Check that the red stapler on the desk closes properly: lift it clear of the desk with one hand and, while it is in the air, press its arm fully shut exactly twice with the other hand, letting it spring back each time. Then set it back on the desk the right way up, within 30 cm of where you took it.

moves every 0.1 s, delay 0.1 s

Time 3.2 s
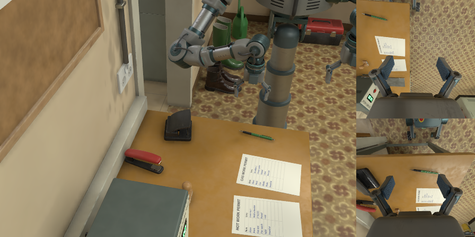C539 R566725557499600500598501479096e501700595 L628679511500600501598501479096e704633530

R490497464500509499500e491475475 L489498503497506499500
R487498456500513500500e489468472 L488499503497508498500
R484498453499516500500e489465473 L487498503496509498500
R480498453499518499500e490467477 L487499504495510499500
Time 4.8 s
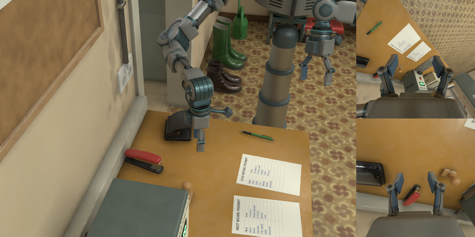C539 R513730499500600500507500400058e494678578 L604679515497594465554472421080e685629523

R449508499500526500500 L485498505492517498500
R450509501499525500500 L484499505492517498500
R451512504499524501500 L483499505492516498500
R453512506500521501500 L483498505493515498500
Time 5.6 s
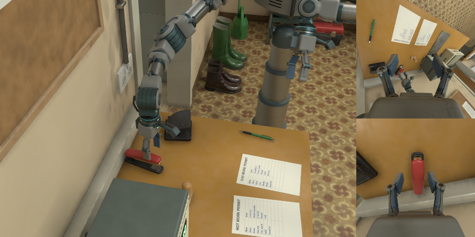C539 R475739500501600500455501411058e491675579 L590679518485586451515453413080e675627521

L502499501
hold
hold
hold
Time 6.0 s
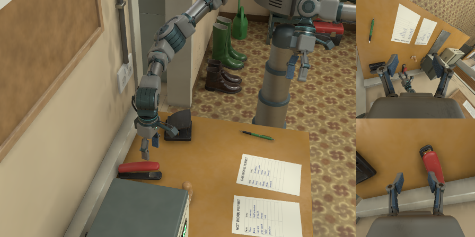C539 R475739500500600500456500410058e491675579 L590679518484586451515453413080e675627521

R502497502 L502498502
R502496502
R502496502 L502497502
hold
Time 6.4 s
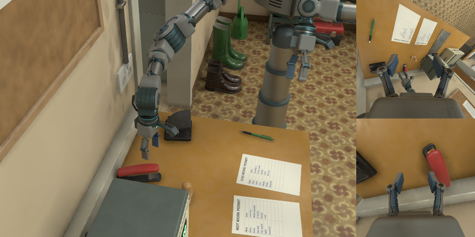C539 R475739500500600500456500410058e490675579 L590679519484586451515453413080e675627521

hold
hold
R501497497500494500500
R501496493500487500500
R501496492500483500500 L502499501
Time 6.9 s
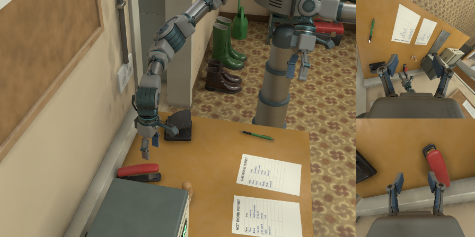C539 R475739500500600500459500409058e491675578 L591678519484586451515453413080e675626521

R501497493500482500500
R500496493499481501500
R500496493499481501500
R500496493500482500500
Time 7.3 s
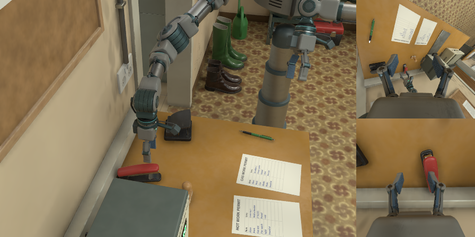C539 R474738496500600500484500401058e494672574 L591678519484586451515453413080e675626521

R501496493500485500500
R502496496500491501500
hold
R501498502499500500500
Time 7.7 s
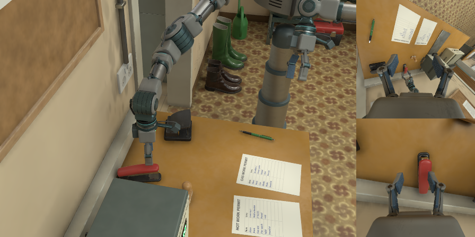C539 R474737492500600501506500400058e498669568 L591678519484586451515453413080e675626521

hold
hold
R502497502
L501500501
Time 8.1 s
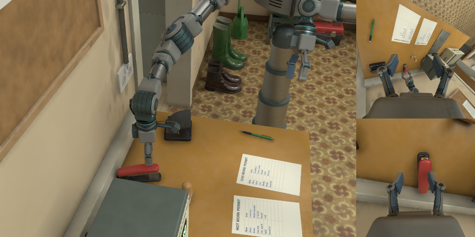C539 R474737492500600500506500400058e497669569 L591678519484586451515453413080e675626521

L501502501
R502497502e502502496 L502504501e500504500
Re500505497 L502506501e500506500
Re499506498 L502508501e500509500
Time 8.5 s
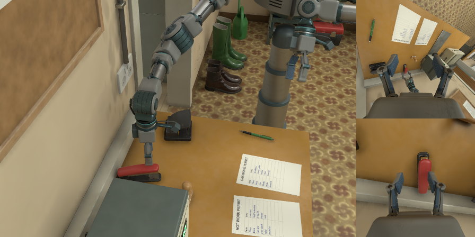C539 R474737492500600500506500400058e497670569 L591680519484586451515453413080e675627521

Re498507498 L501509501e500512500
R502497502e498508498 L501512501e500514500
Re498510498 L501514501e499516500
Re498510498 L501515501e500517500
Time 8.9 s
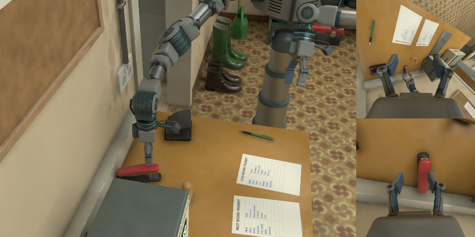C539 R474737492500600500505500400058e495674570 L591685519484586451515453413080e675632521

Re498511497 L502517501e500519500
R501497501e498511497 L502518501e500519499
Re498512497 L502519501e499521499
R502497501e498512497 L501520501e499522499
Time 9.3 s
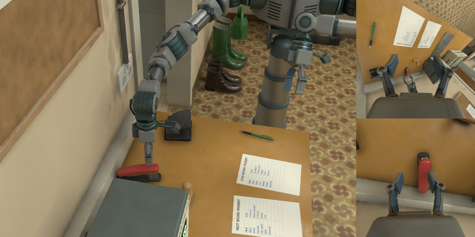C539 R474737492500600500505500400058e492679571 L591693519484586451515453413080e675639521

Re498512497 L501520501e499522499
Re499512496 L501521501e499522499
Re499512496 L501520501e499522499
Re499512496 L502520501e499523498
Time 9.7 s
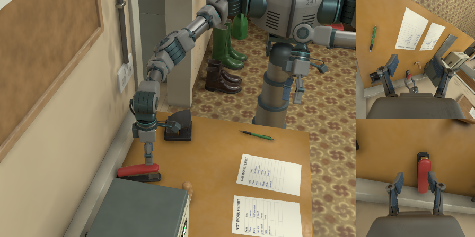C539 R474737492500600500505500400058e490685572 L591702519484586451515453413080e675648520

Re499512496 L502519501e500522498
Re499511495 L501518501e499521498
Re500511495 L501518501e499520498
Re500510495 L501516501e499519498
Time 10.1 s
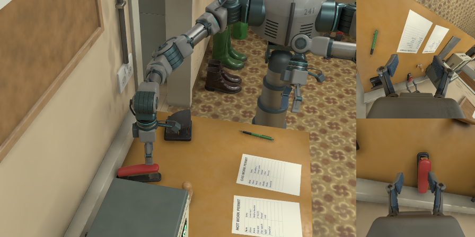C539 R474737492500600500505500400058e488691572 L591711519484586451515453413080e675657520

Re500510495 L502515500e499518498
Re500511494 L502516501e499519498
Re500511494 L501516501e499519498
Re500511494 L501515501e499519498
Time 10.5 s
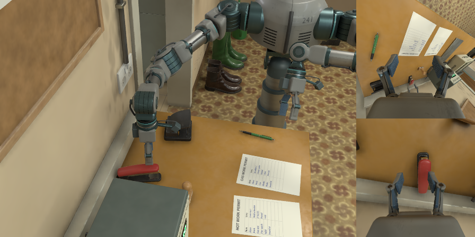C539 R474737492500600500505500400058e487696571 L591718519484586451515453413080e674665519

Re500510494 L501513501e499518498
Re500510494 L501511501e499517498
R502499501e500508494 L501509501e499514498
Re501506495 L501507501e499511498
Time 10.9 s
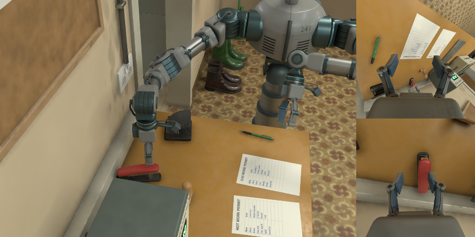C539 R474737492500600500505500400058e486701570 L591725519484586451515453413080e674672518

Re502503495 L501505501e499508499
Re502502496 L501504501e499506499
L502502501
hold
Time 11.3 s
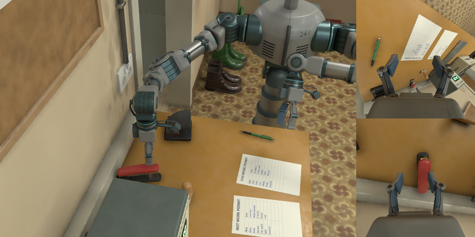C539 R474737492500600500505500400058e485703570 L591728519484586451515453413080e674676517

hold
hold
R499505491
R498513482 L501499501
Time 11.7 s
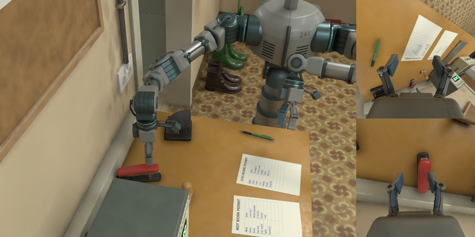C539 R474737492500600500505500400058e485703570 L591728519484586451515453413080e674676517

R499526485
R500536494
R500533500
R501523501
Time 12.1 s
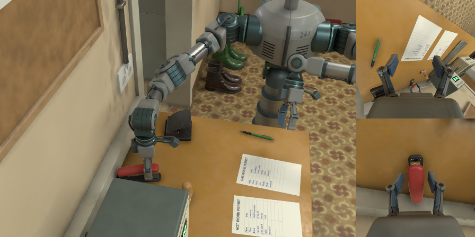C539 R473750486500600500505500400058e491704564 L591728519484586451515453413080e674676517

R502514501
R502509502
R501503502
R501500502
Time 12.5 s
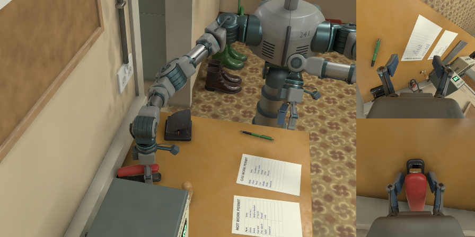C539 R473756486500600500505500400058e492708565 L591728519484586451515453413080e674676517

hold
hold
R502498501500500500460
R502498501500500500460
R502498501500500500460
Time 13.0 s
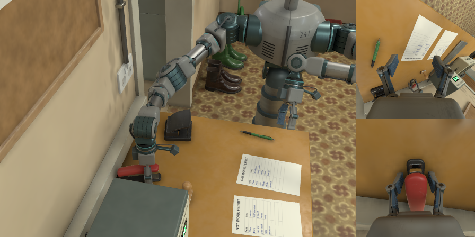C539 R473756486500600500505500400058e492708565 L591728519484586451515453413080e674676517

R502500501500500500460
R501501501500500500490
R501501501500500500490
R501501501500500500490
hold
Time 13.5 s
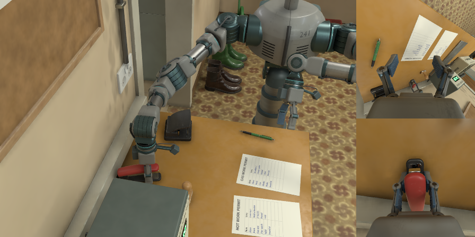C539 R473756486500600500506500400038e492708565 L591728519484586451515453413080e674676517

R502498501 L498496502499501500500
R502492501 L493492504
R503483501 L486486507497503499500
R505472503500501500500 L479479511495505499500
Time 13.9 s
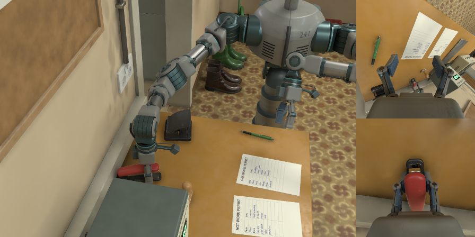C539 R473754486500600501505500400037e492708565 L588727519484585450514452413080e672675517

R510465506503504499500 L473474513493508499500
R515461509507508498500 L469471514491511499500
R521461511510510497500 L469473512490512499500
R526465513512511497500e511479487 L472476509490512499500
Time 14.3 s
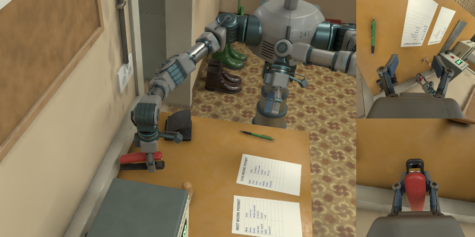C539 R477740489503600507497507400037e492703563 L576716524478579443501442419080e660667518

R530469515513512496500e506472491 L476480508490512499500
R533472516513513496500e501465497 L480484506490511499500
R535473518512513496500e498464500 L482487504491511499500
R537477520512513496500e498468503 L484489503491511499500
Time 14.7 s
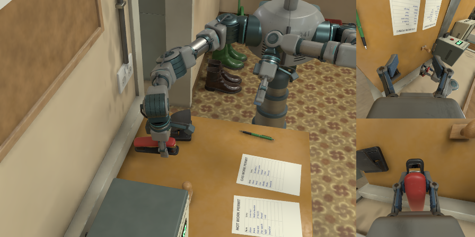C539 R488730494509597522483523404037e492692561 L566709527471572437488432427080e650661521

R541479522512513496500e498475503 L485490502491510499500
R544482523512512496500e498483504 L487493501492510499500
R546484523511511496500e498486504 L488495499492509500500
R547487523511510497500e499485503 L490497498493508500500e498495502
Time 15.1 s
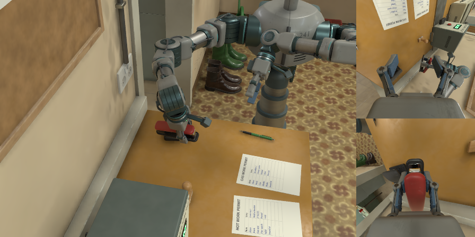C539 R506722504520591536466541415038e489681564 L558706527462564433475423441080e647658523

R548488523510509497500e500481503 L492497498494507499500e498489504
R548490524508508497500e500484503 L494500498495506499500e499490504
R545493522507507497500e499492502 L495501498496505500500e500493503
R539495519506506498500 L497501497498503500500e500494503
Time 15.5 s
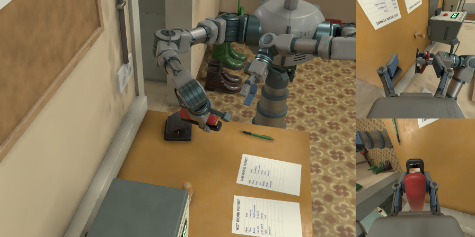C539 R526719514528585544457552426038e488674567 L554705526456559432469419450080e646654524

R532496515504504499500 L498500497499502500500e499493504
R525496512503503499500 L499500498e499493504
R517497509 L500499500e498495503
hold
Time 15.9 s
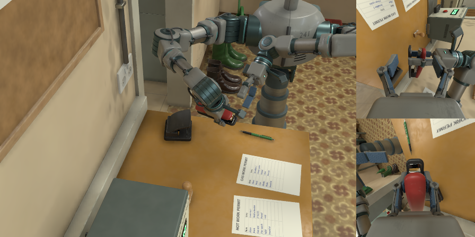C539 R538718520532582547454557432038e487673568 L553706524454558432467418453080e646651526

R503498501
hold
hold
hold
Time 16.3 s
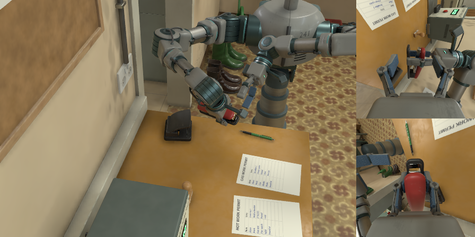C539 R539718520532582547455558432038e487673568 L553706524454558432467418452080e645650526

L495506491499499499500e492495505
L489513481499498497500e485488510
L486516477e483491510
L487515478499500499500e485496507
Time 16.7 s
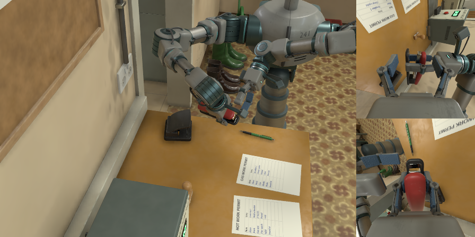C539 R539718520532582547455557432038e487673568 L549710519457558431466419453080e642647529

L491513482e487498506
L494509488500500500500e490501503
L498504495
L500500499
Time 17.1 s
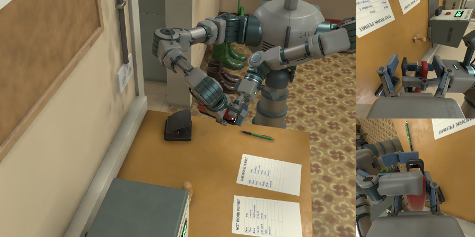C539 R539718520532582547455557432038e487673568 L545716511457558431466419453080e637646531

hold
hold
L502499502500500500460
L503501503500500500460
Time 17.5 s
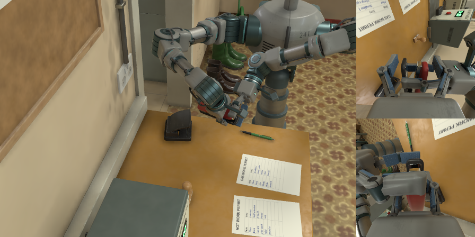C539 R539718520532582547455557432038e487673568 L545716511457558431466419453080e637646531

L503503504500500500460
L504504504500500500460
L504507505500500500460
R501495501 L504507505500500500490
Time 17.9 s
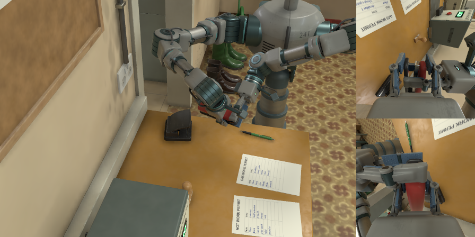C539 R539719520533582547454558432038e487673568 L546717512457558431467419453047e637646531

L503507505500501499490
L503507504500501498490
L503506504500501498490
L503505504500500498490
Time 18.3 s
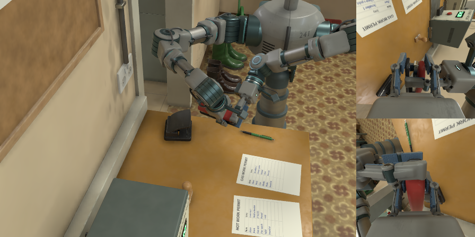C539 R539719521532582548454557432038e487673568 L546718513456557431467418453044e637647531

L502505503500500498490
L502504503500501498490
L502504503500501498490
L502504503500501498490
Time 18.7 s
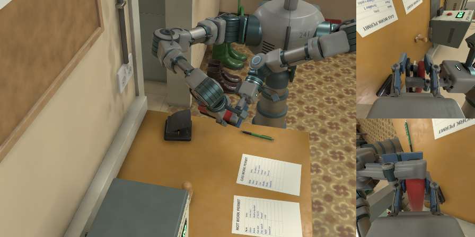C539 R539719521532582548454557432038e487673568 L546718513457557431468418452042e637647531

hold
hold
L503505504
L503505505
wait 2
L504505506
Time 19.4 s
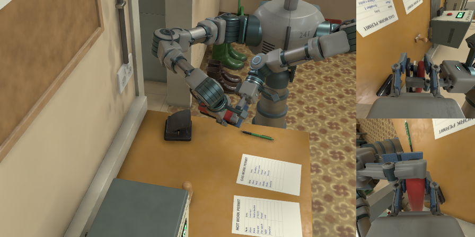C539 R539719521532582548455557432037e487673568 L546719513457557431468418452041e637647531

L505506507
hold
hold
L503505506
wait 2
L504505507
hold
L504505507
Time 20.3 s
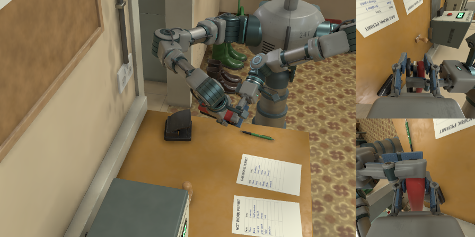C539 R539719521531582548455557432037e487673568 L547719514457557430468418452040e637647531

hold
hold
L503505507500502498500
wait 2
L503505506500502498506
hold
L503505506
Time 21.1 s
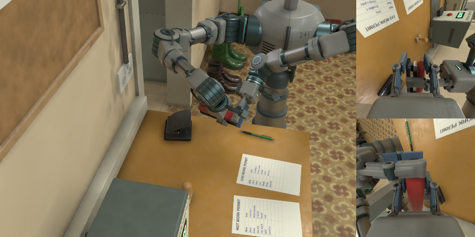C539 R539720522531582548455557432038e487673568 L547719514457557430467418453042e637647531

L503505506500501498500
L503505507500501498504
hold
hold
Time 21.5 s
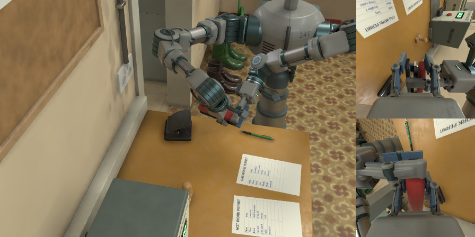C539 R539720522531582548455558432038e487673568 L547719513457557430467418453043e637647531

hold
L503505507500502498490
hold
L503505508
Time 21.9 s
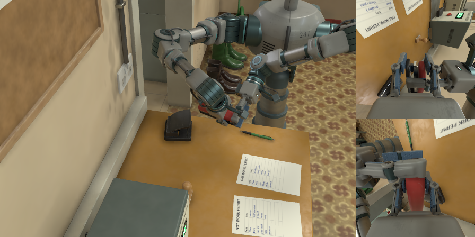C539 R539720522531582548455558432038e487673568 L547719514457557430467418453043e637647531

L503504507501502498490
L503505507501502498490
L503504507500501498490
L502504507500501498490
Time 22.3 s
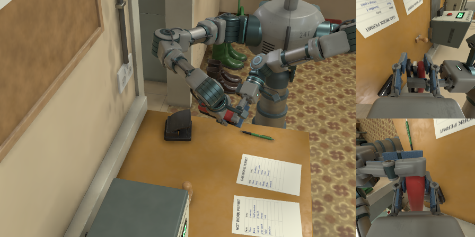C539 R539719521531582548455558432038e487673568 L547719514457557430467418453039e637647531

L502504507500502498490
hold
L502504506
L499500502
L497496499
